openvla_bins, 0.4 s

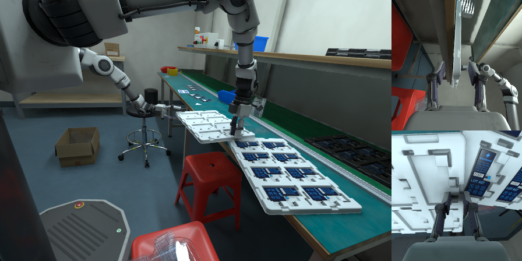R 169 12 772, -13 93 34, 36 36 -86, 26. L -102 -99 1042, 98 14 -17, 7 -93 -37, 51. Camera 1104, 8 -91 -41

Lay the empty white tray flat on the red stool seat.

126 127 131 128 128 128 58 129 128 128 128 128 128 107
